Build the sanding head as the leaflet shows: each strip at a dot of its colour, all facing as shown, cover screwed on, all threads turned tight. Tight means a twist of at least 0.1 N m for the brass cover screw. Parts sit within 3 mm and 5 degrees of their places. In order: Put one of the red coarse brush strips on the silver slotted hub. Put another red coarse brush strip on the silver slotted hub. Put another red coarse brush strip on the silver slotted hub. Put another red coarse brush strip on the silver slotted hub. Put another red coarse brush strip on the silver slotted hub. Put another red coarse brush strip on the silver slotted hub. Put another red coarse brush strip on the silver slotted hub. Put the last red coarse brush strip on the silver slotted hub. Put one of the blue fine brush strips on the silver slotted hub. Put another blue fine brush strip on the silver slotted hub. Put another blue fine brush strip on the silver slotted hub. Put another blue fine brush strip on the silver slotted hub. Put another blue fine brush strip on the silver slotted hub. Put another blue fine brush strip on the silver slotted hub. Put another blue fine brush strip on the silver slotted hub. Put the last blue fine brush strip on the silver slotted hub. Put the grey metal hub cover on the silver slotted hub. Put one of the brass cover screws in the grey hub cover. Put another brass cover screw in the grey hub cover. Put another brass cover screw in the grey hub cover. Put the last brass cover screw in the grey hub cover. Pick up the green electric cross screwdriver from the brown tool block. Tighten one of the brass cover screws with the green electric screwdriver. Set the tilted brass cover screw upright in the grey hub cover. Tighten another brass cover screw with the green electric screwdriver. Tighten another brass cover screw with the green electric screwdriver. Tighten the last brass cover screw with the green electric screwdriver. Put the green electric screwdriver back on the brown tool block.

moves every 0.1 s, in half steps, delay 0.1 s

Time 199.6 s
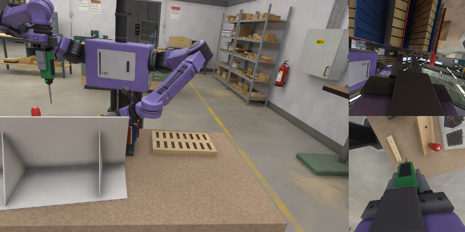C520 R374546483500600500494500400046e310508535 L440586468418542539457500410024e529517502

L493506503
hold
L499502503
hold
hold
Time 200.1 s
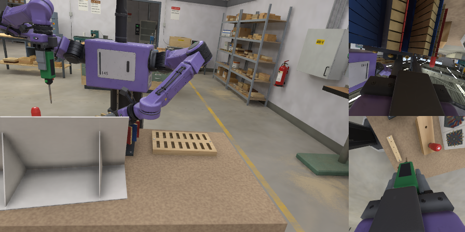C520 R374546483500600500494500400046e310508535 L439587469418542539457500410024e528517501

hold
L502500499
L502500499500502500476
L502498499
hold
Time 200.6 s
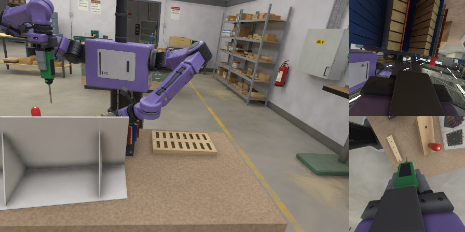C520 R374546483500600500494500400046e310508535 L439587469418542539457500410010e528517501

hold
hold
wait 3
L500496500
L501490502
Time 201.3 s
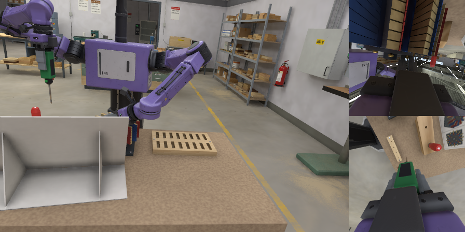C520 R374546483500600500494500400046e310508535 L439587469419542540456500410010e528517501

L501482502499498498500
L501476502498498496500
L501470502495496489500
L499470503492492482500
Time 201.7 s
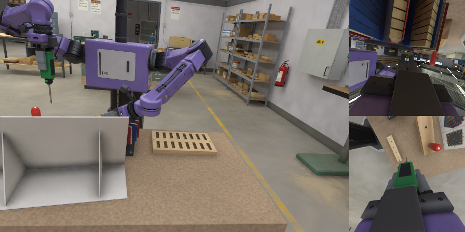C520 R374546483500600500494500400046e310508535 L439584469419543539457500410010e528515502

L497474503487488471500
L497480508484484461500
L497486508479480450500
L497492508478476442500
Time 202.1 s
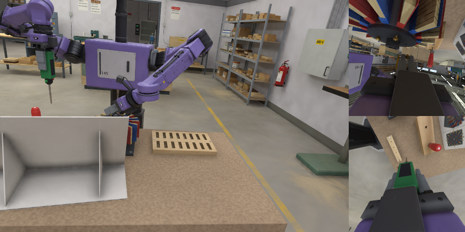C520 R374546483500600500494500400046e310508535 L439580469425559530463501407010e527505506

L496498506479474435500
L496500506481472430500
L495500504483470429500
L497502503485470428500
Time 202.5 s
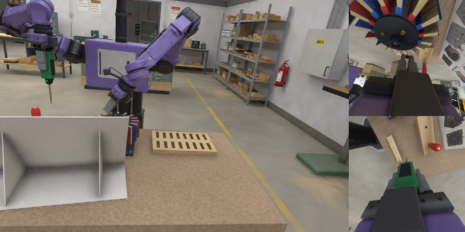C520 R374546483500600500494500400046e310508535 L438580471449585512478501402010e512485514

L497502503487472429500e318448570
L497504503493472431500
L498504501495476436500e359500542
L498504501498478444500e393514520
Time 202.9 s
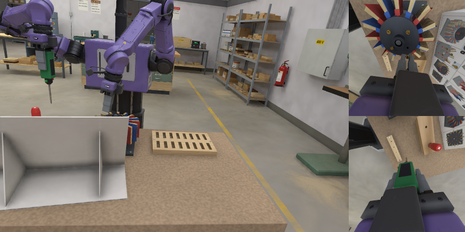C520 R374546483500600500494500400046e310508535 L437580471487599501495500400010e483474526

L498506501499482454500e430520501
L500510500499486465500e454520490
L501516502499492478500e475518485
L503520501499496489500e490514483
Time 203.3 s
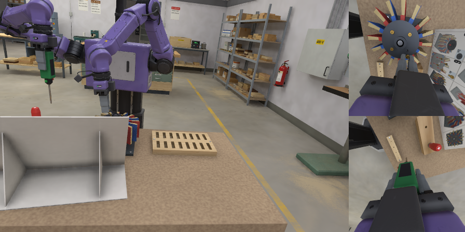C520 R374546483500600500494500400046e310508535 L437582471513599501505500400010e468477528

L501522502500498496500e495512485
L500522500
L500520500
L500516500
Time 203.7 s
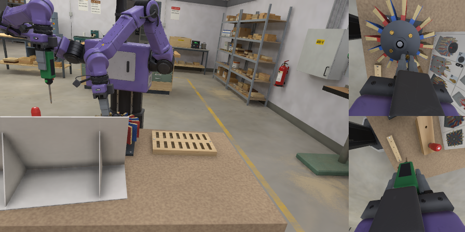C520 R374546483500600500494500400046e310508535 L437585471516599501507500400010e466479525

hold
hold
hold
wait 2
L500502500
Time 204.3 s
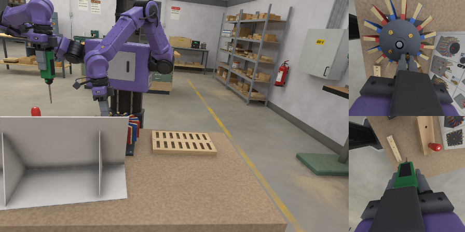C520 R374546483500600500494500400046e310508535 L437587471516599501507500400010e466480524

L500504500
L500506500
L500506500
L500506500e507502490
L500506500e511502486
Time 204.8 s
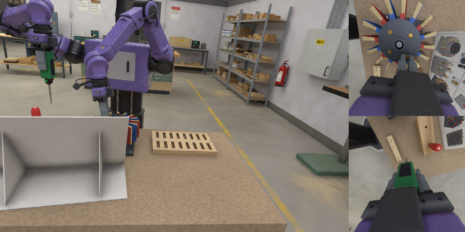C520 R374546483500600500494500400046e310508535 L437588471516599501507500400010e465480524

L501508502e515502484
L501508502
L503506501
L500504500
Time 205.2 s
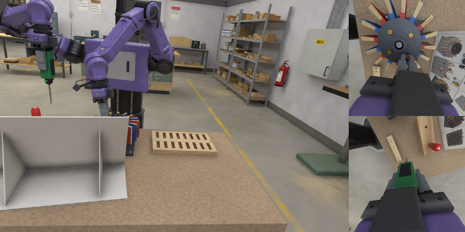C520 R374546483500600500494500400046e310508535 L437589471516599501507500400010e467481522

hold
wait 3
L500498500
L503496501
hold
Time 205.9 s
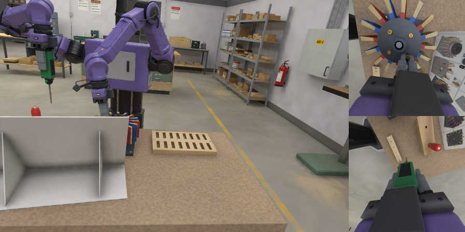C520 R374546483500600500494500400046e310508535 L437589471516599501507500400010e467481521

hold
hold
L500502500
L500504500
L500506500
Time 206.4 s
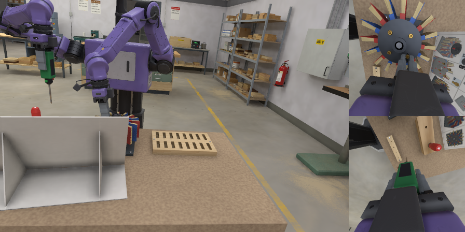C520 R374546483500600500494500400046e310508535 L437589471516599501507500400010e467481522

L500506500
L501506502
L500506500
L500504500
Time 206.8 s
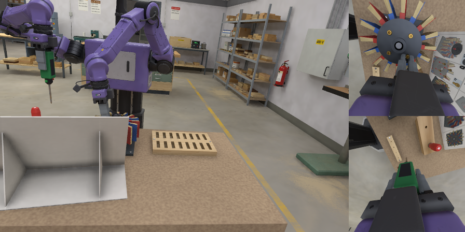C520 R374546483500600500494500400046e310508535 L437590471516599501507500400010e467481521

hold
hold
L500502500500500500510
L500502500500500500507
hold
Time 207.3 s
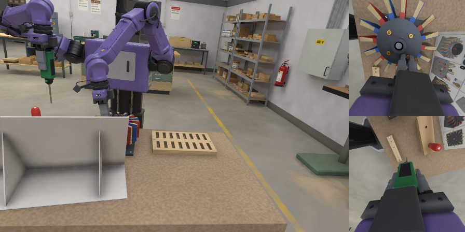C520 R374546483500600500494500400046e310508535 L437590471516599501507500400019e467481521

hold
hold
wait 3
L498480501
L497452499
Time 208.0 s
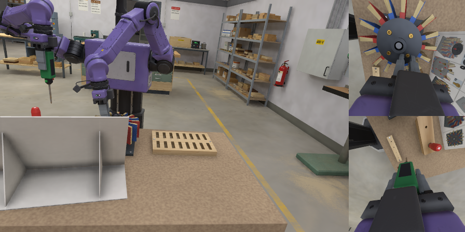C520 R374546483500600500494500400046e310508535 L437590471516599501507500400017e467481521

L508406499501504502500e539466533
L528372498501512502500e565454545
L564354495500526504500e599448554
L600358494500540504500e624452555
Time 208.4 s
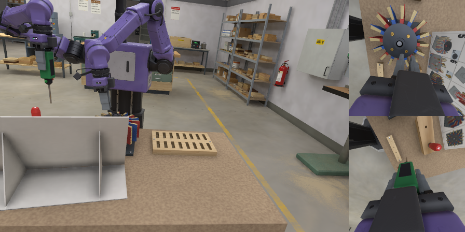C520 R374546483500600500494500400046e310508535 L439575471515599500503500400017e472476526

L636384491501554506500e650464550
L660416489503562507540e665484544
L670452488503568507540e672506534
L675478488505570506540e671528528
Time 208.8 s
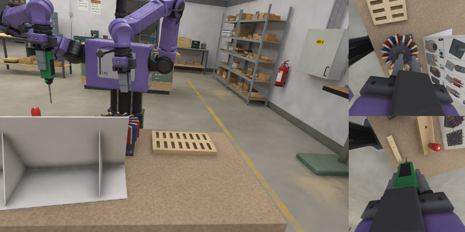C520 R374546483500600500494500400046e310508535 L461556469510599496473499404037e495470535

L676494490505570506511e672548525
R502498499 L676500490507570506500e681580521
R514498498 L674502491507570506500e684612517
R535498495 L672504492507568506500e670636515
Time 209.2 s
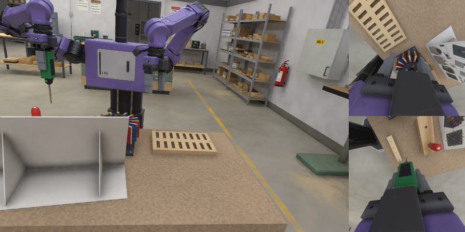C520 R374546483500600500494500400046e310508535 L489554467504600496437499422063e524476539

R573496487 L661504491506562504500e636634515
R607496480 L642506493505554502500e596616513
R640498474 L605504494504540500500e562590507
R659498472e614462413 L571504496504528498500e538566500
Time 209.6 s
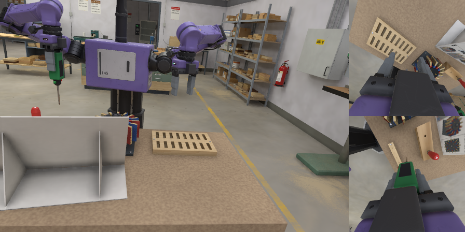C520 R386545481500600500494500400046e316505529 L515554466499600498414499448063e549498542

R670498469e630466414 L539502498e519538498
R673498470e641474423 Le507518497
R669498471497500499500e646482435 L507500501
R659500474e642490451
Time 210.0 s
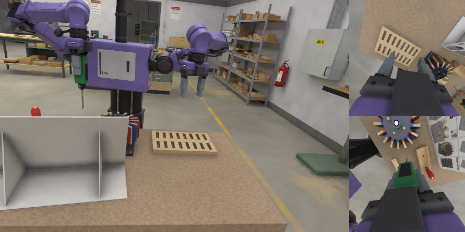C520 R414545475499600501494501400046e337499515 L522554465500600500410500456063e554507543

R633502479e622498464
R603506484
R563512489
R532518494
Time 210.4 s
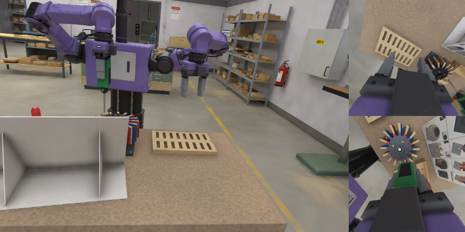C520 R436546472499600500494500400046e359497508 L522554466500600500410500456063e555507543

R512514497
hold
hold
R501498502
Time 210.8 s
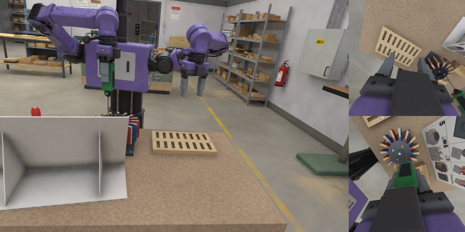C520 R438549471500600500494499400046e362499506 L522554466500600500410500456063e555507543

hold
hold
R499500503
R499506503
R500512504
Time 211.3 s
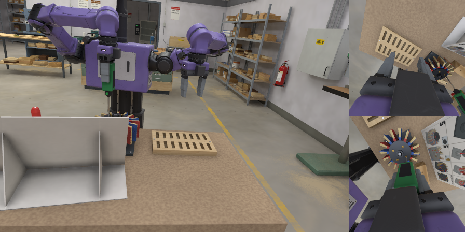C520 R439549471500600500494499400046e362499506 L522554466500600500410500456063e555507543

R501516502500502500500
R501516502
R500516500
R498514501
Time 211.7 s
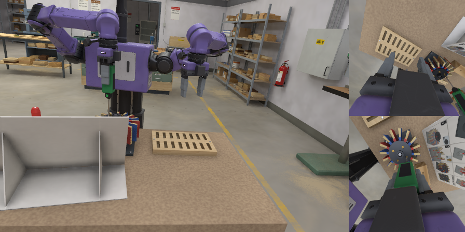C520 R439551472500600499494499400046e362499506 L522554466500600500410500456063e555507543

R498516501
hold
R499516498503502501500
hold
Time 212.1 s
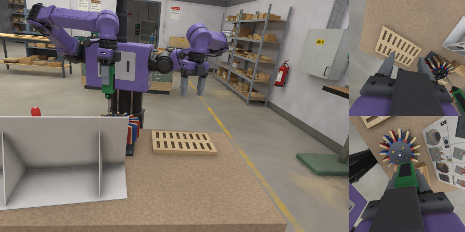C520 R439552472500600498493498400046e362499506 L522554466500600499410500456063e555507543

hold
hold
hold
hold
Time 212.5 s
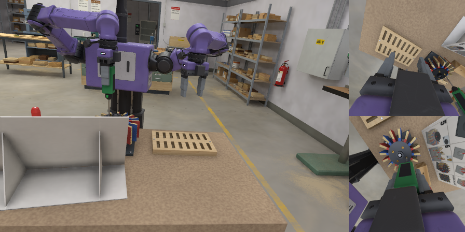C520 R439552472500600499492499400046e362499506 L522554466500600500410500456063e555507543

hold
hold
R497514499503502501500
hold
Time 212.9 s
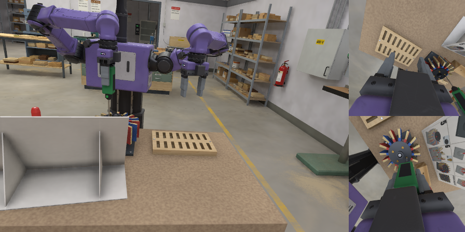C520 R439552472500600499492499400046e362500506 L522554466500600500410500456063e555507543

R498512501 L499500498
R498514501
hold
hold
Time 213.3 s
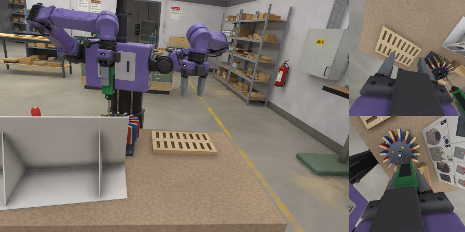C520 R439553472501600499491499400046e361500506 L522554466500600500410500456063e555507543

hold
R499516498
R500516500501502502500
hold
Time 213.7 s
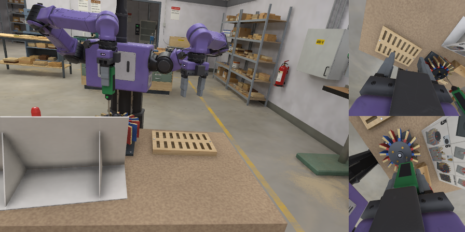C520 R439553472501600499491499400046e361500506 L522554466500600500410500456063e555507543

R498514501
hold
hold
R499514498503502501500
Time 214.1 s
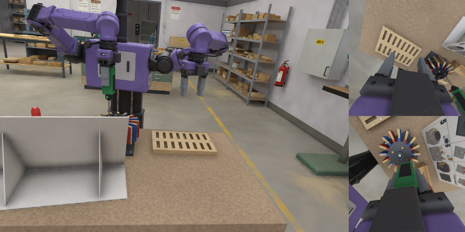C520 R439553472500600498491498400046e361499506 L522554466500600500410500456063e555507543

R499514498
hold
R499514498
hold
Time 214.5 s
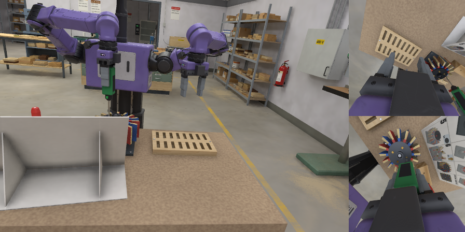C520 R439553472501600499490499401046e361499506 L522554466500600500410500456063e555507543

R499514498
R499498498500500500500
hold
hold
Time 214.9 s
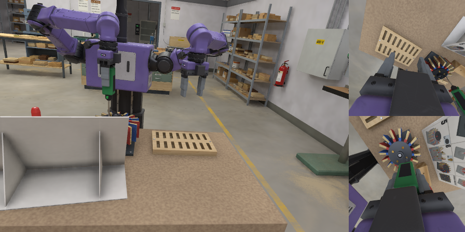C520 R439553472500600499492499400046e362500506 L522554466500600500410500456063e555507543

hold
hold
R499498498499498498500
R501496497499494498500
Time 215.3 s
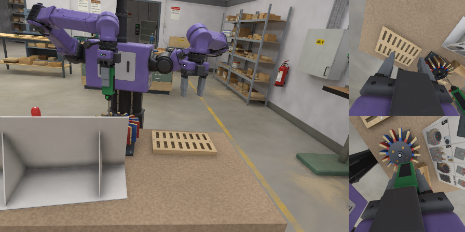C520 R439553472500600499493499400046e362499506 L522554466500600500410500456063e554507543

R503480501
R508462507
R525452530497502499500
R542460553500504500500e529474515
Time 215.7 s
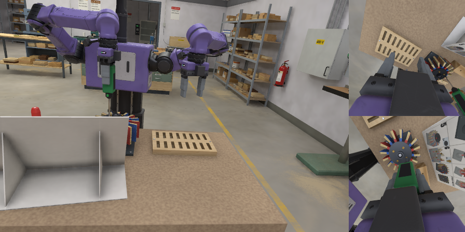C520 R439550472501600499495499400046e362499507 L522554465500600500410500456063e554507543

R552478566501506502500
R552494562503506501500
R538510544
R521516526502504499500
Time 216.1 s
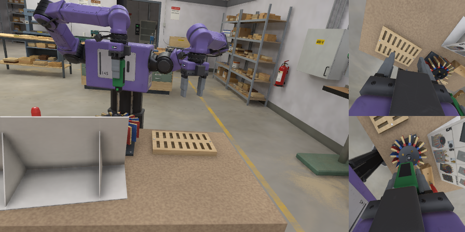C520 R448547482500600499492499400046e367494509 L522554466500600500410500456063e554507543

R508514512
hold
hold
hold
